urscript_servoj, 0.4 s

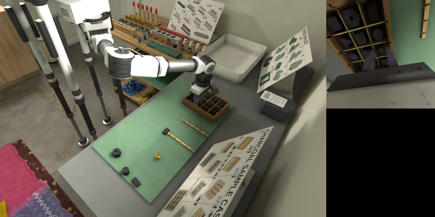R joints 34 100 -102 96 -80 77 70, 763 118 852, 0 1 -100, -17 -98 -1, 31. Torso joints 611. Base. Camera 995 -563 1526, -38 58 -72, 82 56 2
servoj([0.5912, 1.7540, -1.7804, 1.6699, -1.4020, 1.3422, 1.2153])
rq_move(183)
set_torso([0.611])
set_base([0.000, 0.000, 0.0000])

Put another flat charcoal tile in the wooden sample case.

servoj([0.6935, 1.8017, -1.7059, 1.6965, -1.3545, 1.4059, 1.1539])
set_base([0.000, 0.000, -0.0001])
